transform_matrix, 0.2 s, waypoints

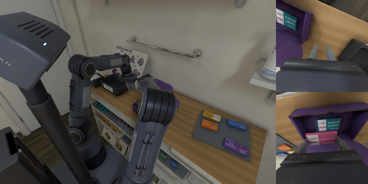R 485 27 878, 41 -2 -91, 4 100 -1, 94. L 496 260 886, 14 -11 -98, -27 95 -15, 30. Base. Camera -38 -356 1433, 57 59 -58, 70 -71 -3
right matrix: -0.913 0.041 0.407 0.485 0.036 0.999 -0.022 0.027 -0.407 -0.006 -0.913 0.878; gripper: 0.094
left matrix: -0.953 -0.272 0.135 0.496 -0.287 0.951 -0.112 0.260 -0.098 -0.145 -0.984 0.886; gripper: 0.030
base: 0.000 0.000 0.000

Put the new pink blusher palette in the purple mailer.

right matrix: -0.912 0.036 0.408 0.485 0.033 0.999 -0.015 0.061 -0.408 0.000 -0.913 0.818; gripper: 0.084
left matrix: -0.953 -0.267 0.145 0.495 -0.284 0.953 -0.110 0.259 -0.109 -0.146 -0.983 0.886
